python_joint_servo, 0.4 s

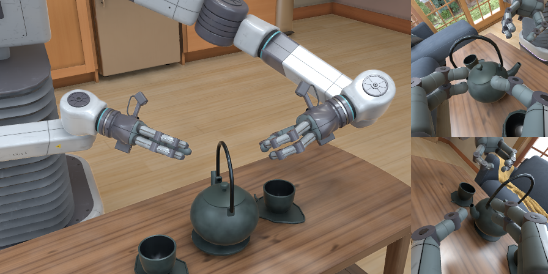R joints 52 -8 -89 79 -46 -39 134, 499 371 592, 62 75 -24, 74 -44 51, 35, tips 0 -27 146, 12 25 147, -12 25 147. L joints 73 59 -57 36 -39 109 120, 627 492 629, -5 -94 -34, -89 20 -42, 29, tips 0 24 130, 12 -22 131, -12 -23 131. Torso joints 24. Camera 1283 122 1055, -82 32 -47, 37 93 -2
right.servo_j([0.915, -0.146, -1.548, 1.376, -0.809, -0.675, 2.330])
right.gripper.move(0.035)
right.move_thumb(0.000, -0.027, 0.146)
right.move_index(0.012, 0.025, 0.147)
right.move_middle(-0.012, 0.025, 0.147)
left.servo_j([1.271, 1.035, -0.997, 0.623, -0.678, 1.909, 2.093])
left.gripper.move(0.029)
left.move_thumb(0.000, 0.024, 0.130)
left.move_index(0.012, -0.022, 0.131)
left.move_middle(-0.012, -0.023, 0.131)
torso.move(0.024)

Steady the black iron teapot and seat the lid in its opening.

right.servo_j([0.911, -0.140, -1.548, 1.401, -0.798, -0.689, 2.311])
right.move_middle(-0.012, 0.026, 0.147)
left.servo_j([1.266, 1.041, -0.993, 0.627, -0.673, 1.906, 2.098])
left.move_thumb(0.000, 0.023, 0.129)
